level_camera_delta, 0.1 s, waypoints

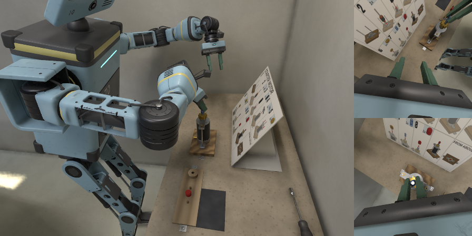R 63 494 776, 39 89 23, 50 0 -86, 14. L 152 425 1014, 8 86 -50, -99 0 -15, 43. Base. Camera 695, -5 57 82, 100 9 0

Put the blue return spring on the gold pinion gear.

R500512500499500501486 L500500500499498500500 B500500500
